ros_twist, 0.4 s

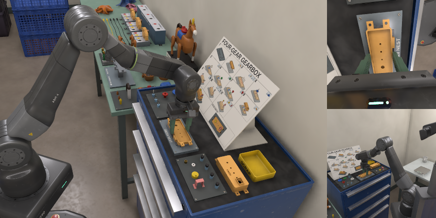R 522 345 38, -2 -2 -100, -82 -57 3, 53. Base. Camera 658 -455 771, -20 76 -62, 95 29 6

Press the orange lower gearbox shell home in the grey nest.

twist: {linear: {x: -0.002, y: -0.001, z: -0.006}, angular: {x: 0.05, y: -0.05, z: 0.00}}
gripper: {position: 0.043}
cmd_vel: {linear: {x: 0.000, y: 0.000}, angular: {z: 0.000}}
